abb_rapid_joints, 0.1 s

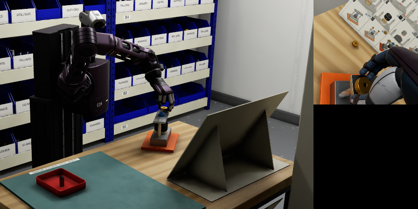R joints 150 32 -133 120 93 -68 97, 461 -126 125, 0 0 -100, 93 -37 0, 33, tips 13 17 105, 20 62 105, 5 62 106, -8 34 50, -19 35 45. Torso joints 505. Base. Camera 1176 -1876 759, -37 87 -31, 91 40 4
MoveAbsJ [149.9,31.7,-132.8,120.2,92.8,-67.8,97.4], vmax, fine, tool0;
g_MoveTo 32.8;
Set_thumb [13.0,16.7,104.7];
Set_index [20.0,62.2,105.3];
Set_middle [4.8,62.0,105.5];
Set_ring [-8.3,34.4,49.9];
Set_little [-18.8,34.5,45.0];
Set_torso [505.0];
Set_base [0.0,0.0,0.0];

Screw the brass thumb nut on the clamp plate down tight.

MoveAbsJ [143.2,45.8,-124.1,121.4,89.7,-61.3,66.3], vmax, fine, tool0;
g_MoveTo 30.9;
Set_thumb [12.9,18.0,104.7];
Set_index [19.9,61.3,105.5];
Set_middle [4.9,61.8,105.3];
Set_ring [-8.3,33.8,54.7];
Set_little [-18.2,33.9,47.0];
Set_base [0.0,-0.1,0.0];
